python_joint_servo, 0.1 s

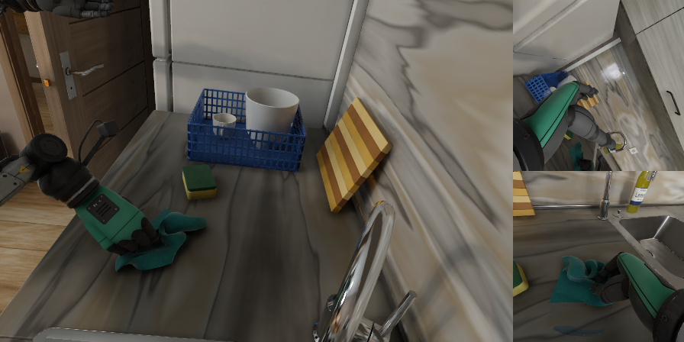R joints -3 49 -21 122 -3 -91 128, 422 -347 15, 48 5 -88, 10 -99 0, 0, tips 17 39 123, 16 54 124, 6 45 63, -10 43 56, -22 42 51. L joints 27 34 -15 110 -83 38 -122, 507 68 368, -6 -98 17, -99 8 7, 96, tips 15 12 123, 21 -106 124, 4 -106 125, -13 -107 122, -28 -104 102. Torso joints 375. Camera 232 -758 462, 62 56 -55, 72 -69 11
right.servo_j([-0.047, 0.848, -0.360, 2.125, -0.050, -1.595, 2.235])
right.gripper.move(0.000)
right.move_thumb(0.017, 0.039, 0.123)
right.move_index(0.016, 0.054, 0.124)
right.move_middle(0.006, 0.045, 0.063)
right.move_ring(-0.010, 0.043, 0.056)
right.move_little(-0.022, 0.042, 0.051)
left.servo_j([0.478, 0.598, -0.262, 1.918, -1.449, 0.664, -2.138])
left.gripper.move(0.096)
left.move_thumb(0.015, 0.012, 0.123)
left.move_index(0.021, -0.106, 0.124)
left.move_middle(0.004, -0.106, 0.125)
left.move_ring(-0.013, -0.107, 0.122)
left.move_little(-0.028, -0.104, 0.102)
torso.move(0.375)

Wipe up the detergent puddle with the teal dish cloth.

right.servo_j([0.083, 0.777, -0.434, 2.024, -0.064, -1.607, 2.198])
right.move_thumb(0.019, 0.064, 0.111)
right.move_index(0.021, 0.031, 0.112)
right.move_ring(-0.011, 0.043, 0.056)
right.move_little(-0.022, 0.041, 0.052)
left.servo_j([0.482, 0.595, -0.264, 1.910, -1.448, 0.666, -2.142])
